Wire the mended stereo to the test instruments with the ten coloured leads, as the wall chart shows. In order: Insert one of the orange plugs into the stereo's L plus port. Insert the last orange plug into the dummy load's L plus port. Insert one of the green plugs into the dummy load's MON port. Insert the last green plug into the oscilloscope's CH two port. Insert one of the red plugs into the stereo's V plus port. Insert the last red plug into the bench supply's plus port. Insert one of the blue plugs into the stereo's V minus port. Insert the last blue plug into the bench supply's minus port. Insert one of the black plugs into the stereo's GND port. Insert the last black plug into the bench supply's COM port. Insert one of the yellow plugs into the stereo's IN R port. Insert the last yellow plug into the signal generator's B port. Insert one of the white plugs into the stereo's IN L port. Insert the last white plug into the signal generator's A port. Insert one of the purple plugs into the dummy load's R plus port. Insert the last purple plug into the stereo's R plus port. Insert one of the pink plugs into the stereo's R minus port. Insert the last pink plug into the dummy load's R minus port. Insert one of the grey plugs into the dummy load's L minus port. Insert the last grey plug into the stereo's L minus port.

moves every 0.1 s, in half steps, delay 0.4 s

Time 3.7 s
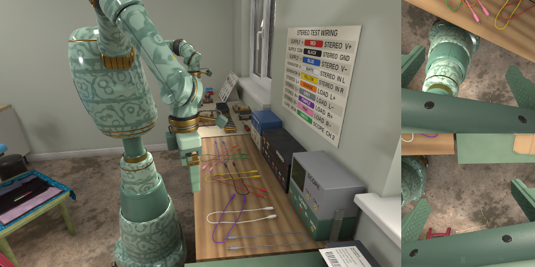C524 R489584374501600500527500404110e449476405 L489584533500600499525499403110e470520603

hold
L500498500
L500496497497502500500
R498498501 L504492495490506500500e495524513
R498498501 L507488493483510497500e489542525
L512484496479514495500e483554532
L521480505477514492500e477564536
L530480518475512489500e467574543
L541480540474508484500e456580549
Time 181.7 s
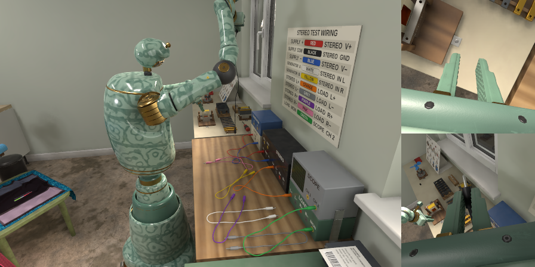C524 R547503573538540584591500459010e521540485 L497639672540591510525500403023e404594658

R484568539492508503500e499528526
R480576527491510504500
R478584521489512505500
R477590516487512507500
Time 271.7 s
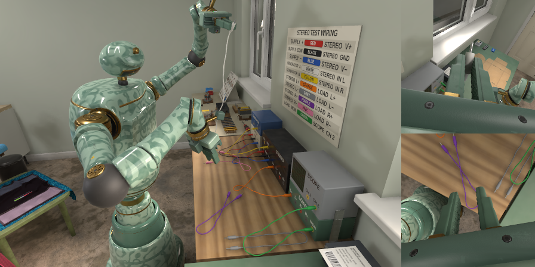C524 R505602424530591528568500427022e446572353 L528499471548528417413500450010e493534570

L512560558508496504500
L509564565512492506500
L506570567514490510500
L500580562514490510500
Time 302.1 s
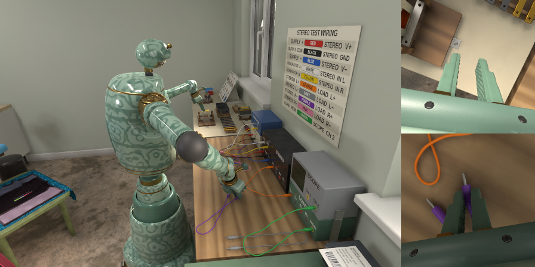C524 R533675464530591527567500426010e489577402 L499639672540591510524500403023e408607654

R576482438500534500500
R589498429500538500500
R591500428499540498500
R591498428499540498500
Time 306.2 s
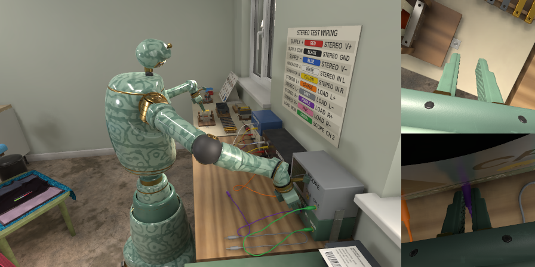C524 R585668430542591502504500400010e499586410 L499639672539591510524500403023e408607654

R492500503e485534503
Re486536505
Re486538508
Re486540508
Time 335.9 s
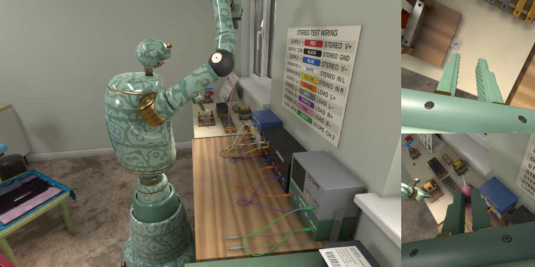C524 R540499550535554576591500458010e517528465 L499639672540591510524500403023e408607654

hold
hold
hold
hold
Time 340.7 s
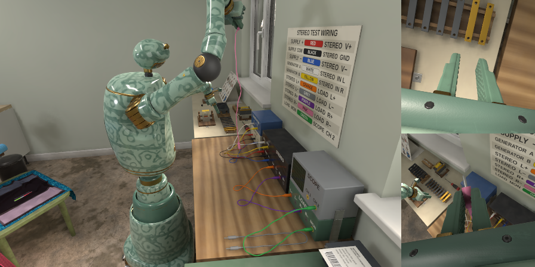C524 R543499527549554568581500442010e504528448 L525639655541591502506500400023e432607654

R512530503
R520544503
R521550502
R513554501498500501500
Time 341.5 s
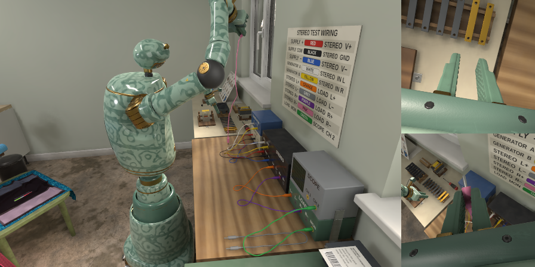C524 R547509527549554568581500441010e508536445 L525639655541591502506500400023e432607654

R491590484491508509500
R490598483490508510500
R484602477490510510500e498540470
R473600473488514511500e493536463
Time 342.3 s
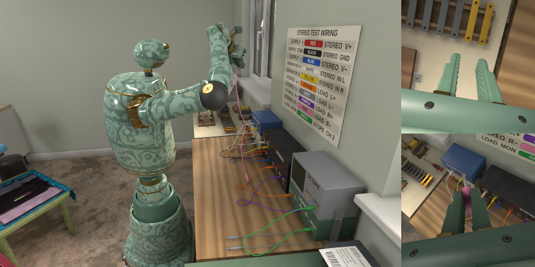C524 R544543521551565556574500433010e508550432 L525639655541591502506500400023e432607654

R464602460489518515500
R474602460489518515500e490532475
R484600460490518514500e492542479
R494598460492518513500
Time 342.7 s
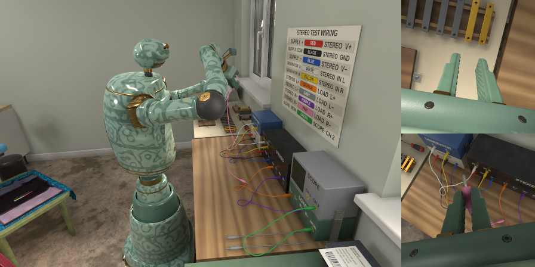C524 R535565514551574544565500424010e505555424 L525639655541591502506500400023e432607654

R502594462493518510500
R509594461493518510500
R516592461494518509500
R526594461496520508500
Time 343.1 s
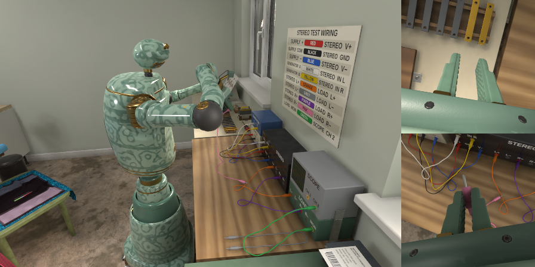C524 R530587505548582531554500416010e502561418 L525639655541591502506500400023e432607654

R534592461497520507500
R542590463496518505500
R551588461498518504500
R558586464500518503500
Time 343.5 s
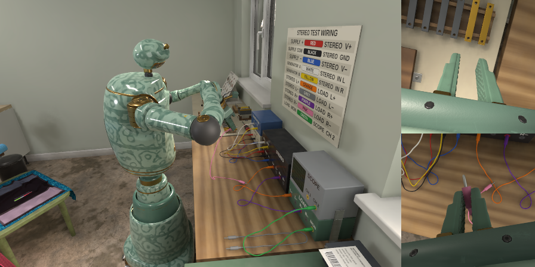C524 R532607497545587521542500409010e500571414 L525639655541591502506500400023e432607654

R562586463500518503500
R566582468498518501500
R568580471500516500500
R567574477500512500500
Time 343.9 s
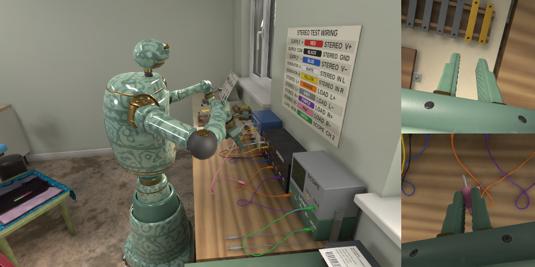C524 R541627489543589513529500404010e497582412 L525639655541591502506500400023e432607654

R560564481500510500500
R547552483500508500500
R538540485500508500500
R534536486500508500500
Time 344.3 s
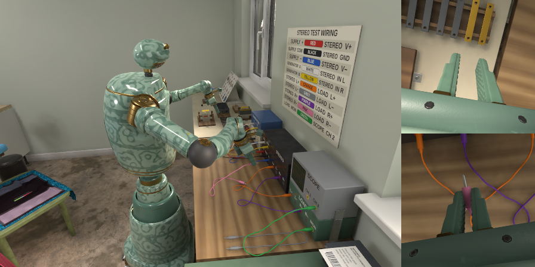C524 R557648481542591506515500401010e497593416 L525639655541591502506500400023e432607654

R535536490500508500500
R536536492
R535532494500502497500
R520518498
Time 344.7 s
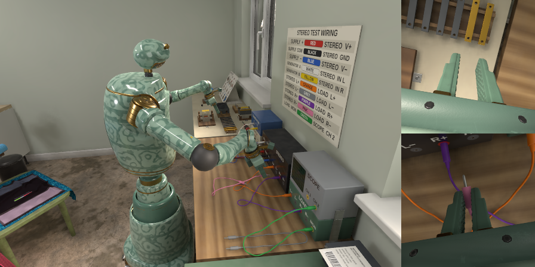C524 R566659478541591503509500400010e498597420 L525639655541591502506500400023e432607654

R507504500
R500498500500500500500
hold
hold
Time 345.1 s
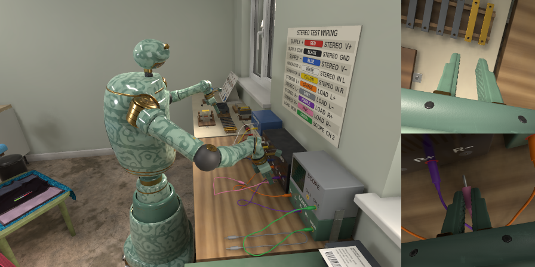C524 R573667476541591502505500400010e500600425 L525639655541591502506500400023e432607654

R509498496
R519498492501502502500
R521498492
R520498498
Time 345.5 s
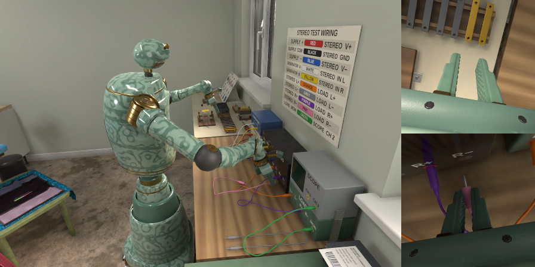C524 R574668476541591502505500400010e500601426 L525639655541591502506500400023e432607654

R523498501499500498500
R526498501
R530498503
R534498503
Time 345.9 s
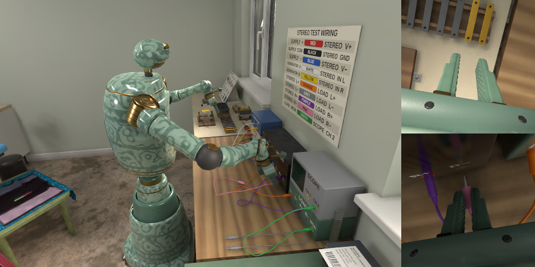C524 R577668475540591502504500400010e501600427 L525639655541591502506500400023e432607654

R526498501
hold
hold
hold
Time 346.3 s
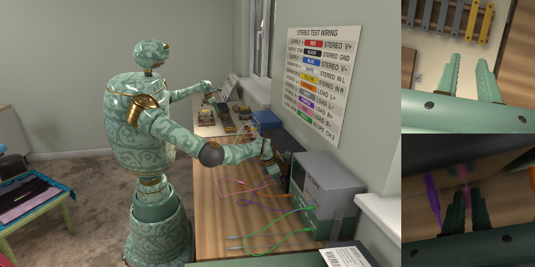C524 R582668475540592501504500400010e503600432 L525639655541591502506500400023e432607654

R506498501
R496498501
R494498502
R494498502
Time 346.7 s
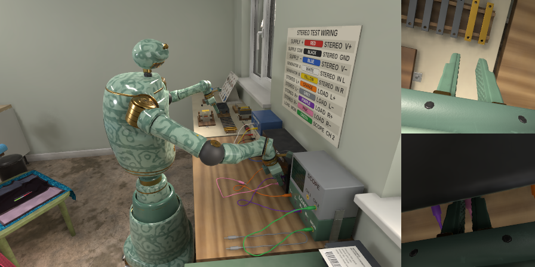C524 R583668475539592501504500400010e504600434 L525638655541591502506500400023e432607654

hold
hold
hold
R495498503e494514502
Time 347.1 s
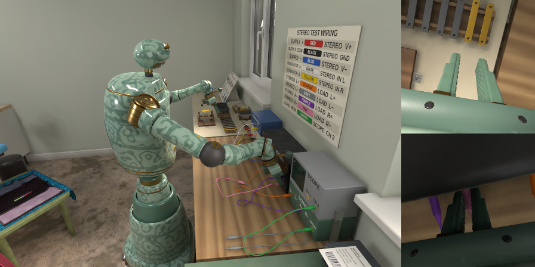C524 R583668475541591501504500400010e504601432 L525639655541591502506500400023e432607654

Re485532506
Re481544511
Re479546515
R493498505e480546520
Re480544524
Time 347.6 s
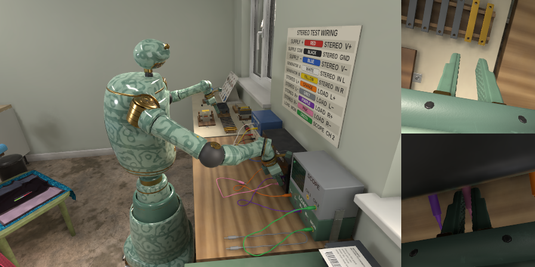C524 R583668475541591501504500400010e503602432 L525639655541591502506500400023e432607654

R493498505501498502500e479544530
Re480542534
Re480540537
Re483534534
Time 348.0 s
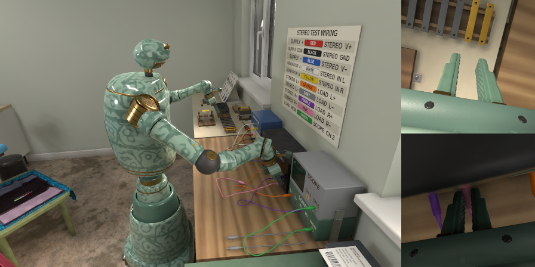C524 R583668475541591501504499400010e499611435 L525639655541591502506500400023e432607654

hold
hold
hold
R498498501500500500500
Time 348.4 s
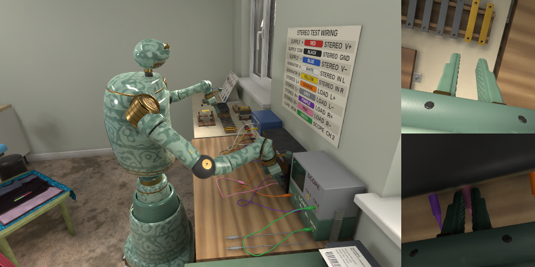C524 R583668474541591501504500400010e495620442 L525639655541591502506500400023e432607654

hold
hold
hold
R500498500
hold
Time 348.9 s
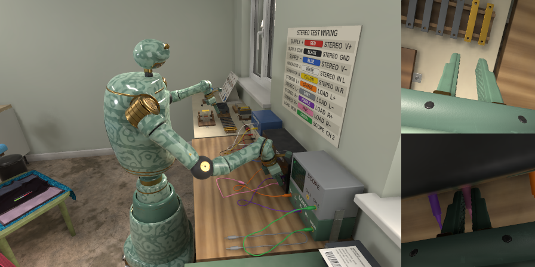C524 R583668474541591501503499400010e494622444 L525639655541591502506500400023e432607654

hold
hold
R500500500500500500513
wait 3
R496496501
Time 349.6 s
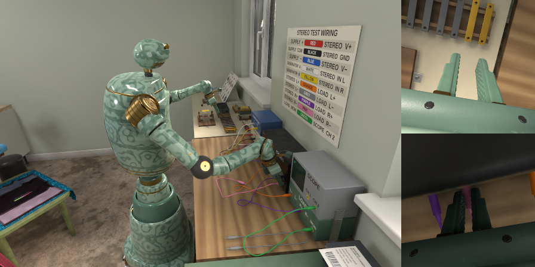C524 R583668474541591501504499400010e494622445 L525639655541591502506500400023e432607654

R484482502500506500500
R469470505502514499500
R450470513501522494500
R435476522499530491500
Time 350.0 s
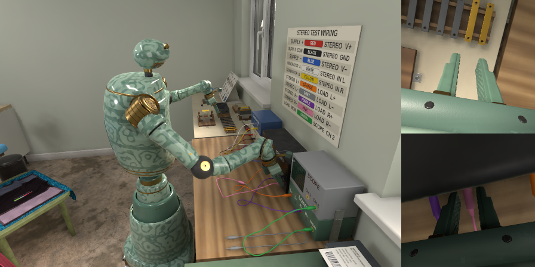C524 R583668474541591501504499400023e494622445 L525639655541591502506500400023e432607654

R423484530498534487500
R418494537497534485500
R415498539496532483500
R415498539494534485500
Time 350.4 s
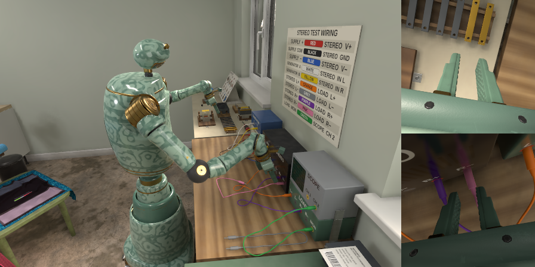C524 R575662476544590496491500400023e490625443 L525639655541591502506500400023e432607654

R416500538492534486500
R421504537492534486500
R434514528492534489500e451526555
R450524519494532492500
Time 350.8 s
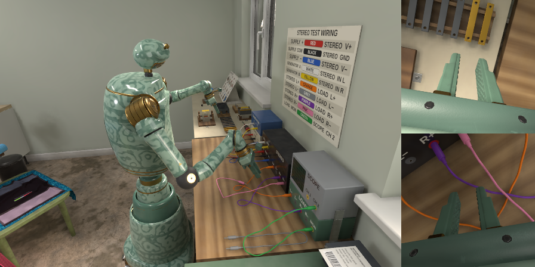C524 R558661484551584483467501406023e478635447 L525639655541591502506500400023e432607654

R471528511497524495500
R486524505496518498500
R496516501
R499504498500502500500
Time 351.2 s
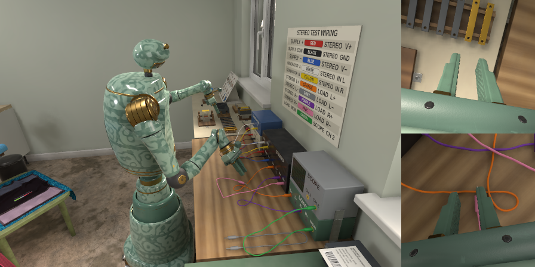C524 R542662490552578465444500417023e466643460 L525639655541591502506500400023e432607654

R499500498
hold
hold
hold
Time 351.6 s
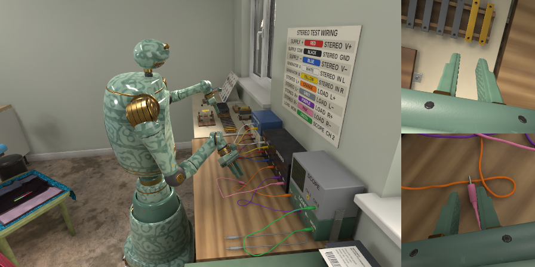C524 R540667491549576458436500424023e463644465 L525639655541591502506500400023e432607654

R504514492500500500494
R507528485
R505532489500498500500
R500528497
R499518498
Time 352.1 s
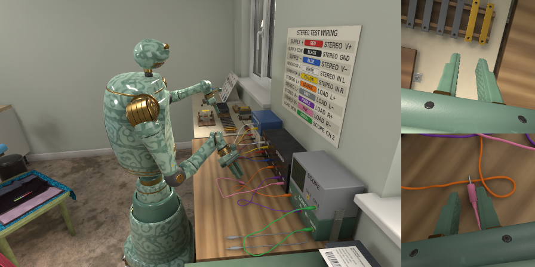C524 R540667491549576459436500423023e463644464 L525639655541591502506500400023e432607654

hold
hold
R498498501500500500483
hold
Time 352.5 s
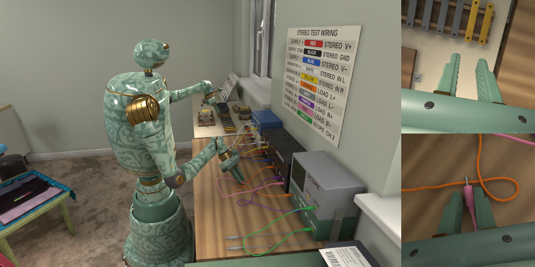C524 R541673489550576459436500423017e463644461 L525639655541591502506500400023e432607654

hold
hold
hold
hold
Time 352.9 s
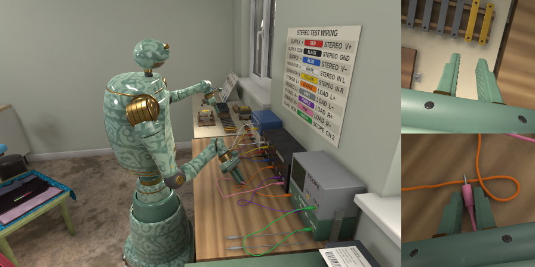C524 R541674489550576459436500423011e463644461 L525639655541591502506500400023e432607654

R498478501e504498502
R497458502
R498444497500498500500
R502442486500496500500
R518456460500488500500
R532476431500480500500e518486416
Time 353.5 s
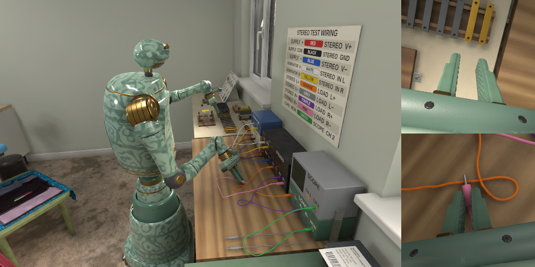C524 R540671490550576459436500423010e463644461 L525639655541591502506500400023e432607654

R541490409500474500500e521474379
R543496403500472500500e517462370
R546498403500472500500e510450370
R543500403500470500500
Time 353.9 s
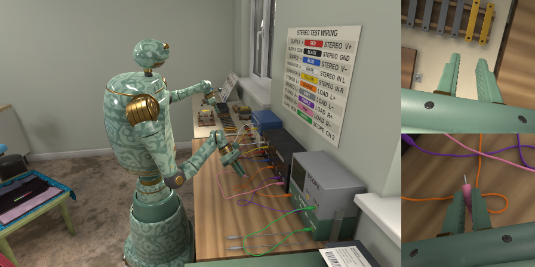C524 R543661484552577463442500419010e463644460 L525639655541591502506500400023e432607654

R543502403503470500500
R544500400502470499500
R545498401500472500500
R543500403500472500500
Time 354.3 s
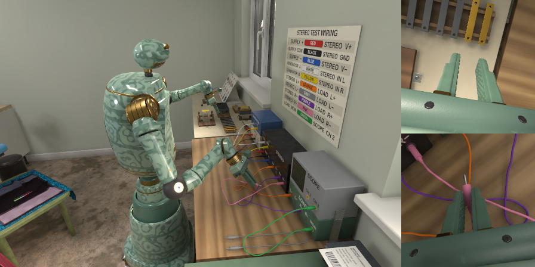C524 R553660461560576475463499407010e467632427 L525639655541591502506500400023e432607654

R542500404502470499500
R542500404502470499500
R543508415500476500500
R544518434499482498500
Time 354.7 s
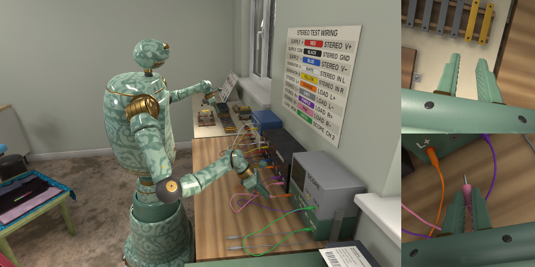C524 R562661442563577487481500402010e466622413 L525639655541591502506500400023e432607654

R539526462499490498500
R528530485500496500500
R515520497500498500500
R504508502
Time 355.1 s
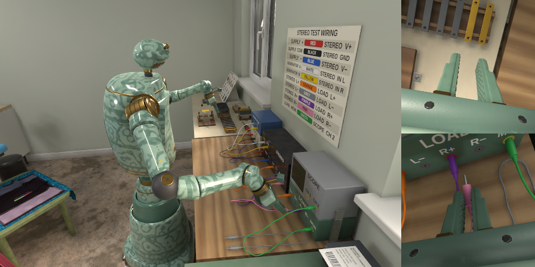C524 R573663422564577502502500400010e467610404 L525639655541591502506500400023e432607654

hold
hold
hold
hold
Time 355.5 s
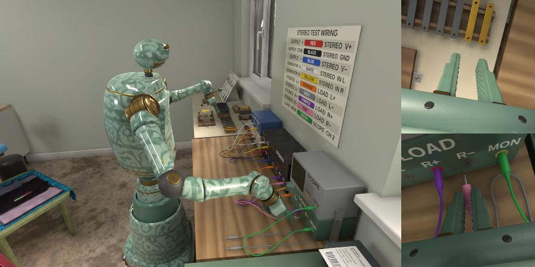C524 R577667420565576503505500400010e471612406 L525639655541591502506500400023e432607654

R509502491
R517502483
R521500488
R519500496498500501500
R522500499
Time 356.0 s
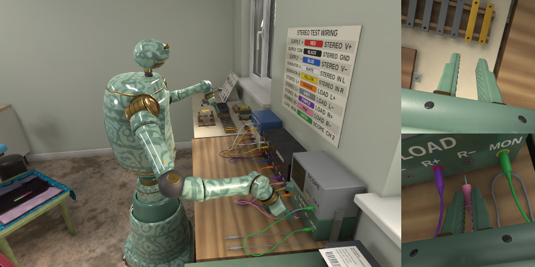C524 R577667419564576503505500400010e471612407 L525639655541591502506500400023e432607654

R524500500
R530498501
R533498501
R524498500
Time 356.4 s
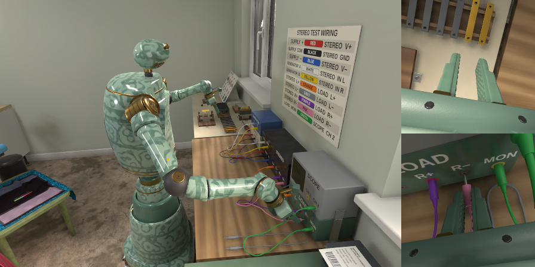C524 R581667418564577503505500400010e474612409 L525639655541591502506500400023e432607654

hold
hold
hold
R506498498
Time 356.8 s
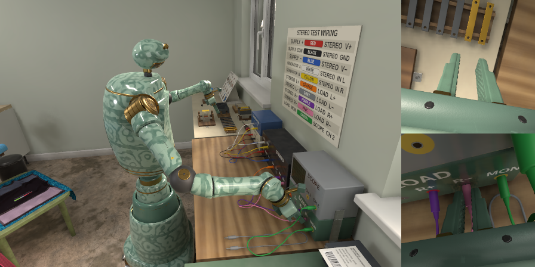C524 R585668418563578503505500400011e479612413 L525638655541591502506500400023e432607654

R496498498
R494498499
hold
hold
hold
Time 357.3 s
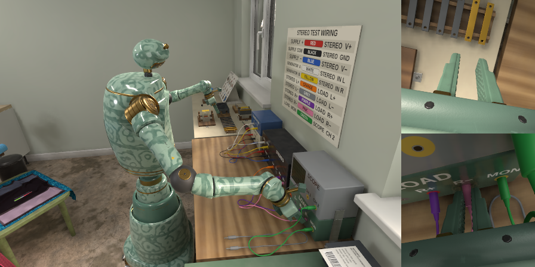C524 R586668418563578503505500400010e480612413 L525639655541591502506500400023e432607654

R497498500500500500512
hold
hold
hold
R498498501501498502500
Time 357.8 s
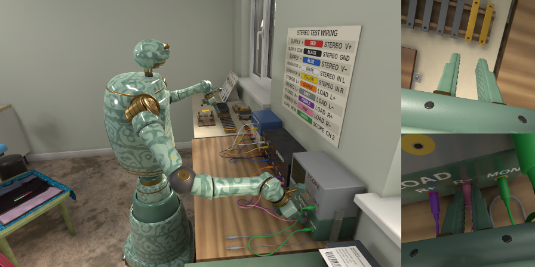C524 R585668418564577503505500400010e479612412 L525639655541591502506500400023e432607654

R494488502501492502500
R487478502500484500500
R480472502500474500500
R472470503500466500500
